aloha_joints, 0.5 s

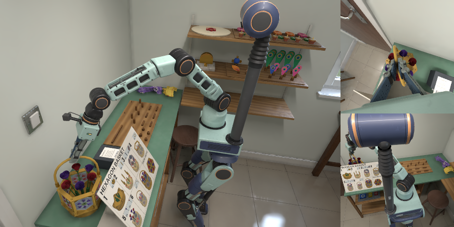R joints -44 41 -8 71 6 40 1, 602 458 301, 39 28 -88, 57 -82 -1, 8. Torso joints 382. Base. Camera 149 1045 970, 10 -83 -55, -99 -15 6
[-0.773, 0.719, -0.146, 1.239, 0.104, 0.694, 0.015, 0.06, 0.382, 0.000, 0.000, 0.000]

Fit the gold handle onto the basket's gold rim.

[-0.774, 0.724, -0.145, 1.252, 0.103, 0.676, 0.016, 0.00, 0.382, 0.000, 0.000, 0.000]
